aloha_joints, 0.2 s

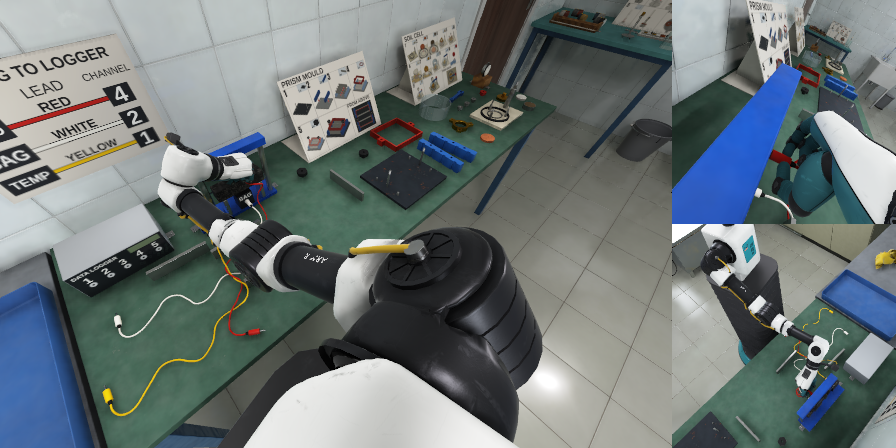R joints 48 4 42 -46 -85 107, 613 -407 151, 23 -21 -95, -23 -96 15, 0, tips 18 37 105, 18 58 107, 7 45 63, -10 43 56, -22 42 51. Torso joints 426. Base. Head -55 51. Camera 37 -65 703, 36 -51 -78, -82 -57 0
[0.845, 0.068, 0.731, -0.794, -1.487, 1.865, 0.00, 0.018, 0.037, 0.105, 0.018, 0.058, 0.107, 0.007, 0.045, 0.063, -0.010, 0.043, 0.056, -0.022, 0.042, 0.051, 0.426, 0.000, 0.000, 0.000, -0.959, 0.891]

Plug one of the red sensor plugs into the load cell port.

[0.882, 0.068, 0.667, -0.792, -1.469, 1.893, 0.00, 0.022, 0.059, 0.092, 0.024, 0.036, 0.090, 0.007, 0.045, 0.063, -0.010, 0.044, 0.055, -0.021, 0.041, 0.051, 0.426, 0.000, 0.000, 0.000, -0.957, 0.891]
